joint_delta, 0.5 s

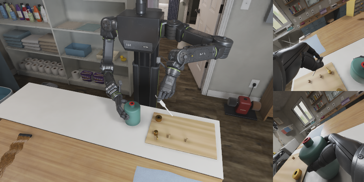R joints 10 7 -32 96 42 -25 51, 514 84 78, 11 96 -24, 99 -11 0, 81, tips 13 -9 103, 17 91 103, 3 89 105, -10 89 102, -24 85 87. L joints 83 65 -79 112 67 -61 61, 554 232 233, 4 -28 -96, -100 -8 -2, 2, tips 12 -29 104, 13 -50 105, 5 -38 52, -9 -36 47, -18 -35 42. Torso joints 779. Base. Camera 1162 325 755, -75 -24 -62, -30 95 -1

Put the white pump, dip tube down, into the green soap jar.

R501499500499500498501490t501509502i500496501m500497500r499497501l500500500 L440505558579518648695498t501489497i501510497m500500500r500500500l500500500 B500500500
